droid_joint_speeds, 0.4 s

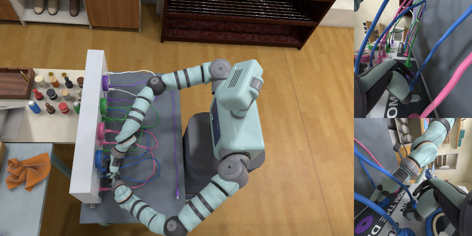R joints 83 12 -72 65 -133 46 144, 574 160 164, 57 0 -82, 0 100 0, 12, tips 15 22 91, 14 56 91, 5 36 62. L joints 64 55 -86 80 -18 16 42, 576 161 49, 58 -17 -80, 0 98 -21, 12, tips 15 -22 90, 14 -57 92, 5 -37 62. Torso joints 281. Base. Camera 413 462 1382, -13 -42 -90, -99 4 12

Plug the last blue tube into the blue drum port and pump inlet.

[0.00, -0.02, 0.00, -0.04, 0.02, -0.01, -0.02, 0.94, 0.000, 0.012, 0.000, 0.003, -0.013, 0.002, 0.000, 0.000, 0.000, -0.01, -0.01, 0.01, -0.01, 0.00, 0.01, -0.01, 0.93, 0.000, -0.014, 0.002, 0.003, 0.012, 0.000, 0.000, 0.000, 0.000, 0.000, 0.000, 0.000, 0.000]
